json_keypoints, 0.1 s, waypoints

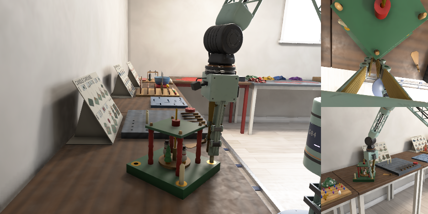R 714 318 84, 1 0 -100, 2 -100 0, 13. Camera 917 1035 381, -4 -97 -22, -100 3 3
{"arm": {"points": [712.9, 318.4, 203.7, 713.7, 334.3, 83.6, 714.3, 301.6, 83.7]}}

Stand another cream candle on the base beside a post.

{"arm": {"points": [713.5, 318.1, 202.9, 713.3, 341.8, 82.9, 714.2, 293.8, 83.0]}}
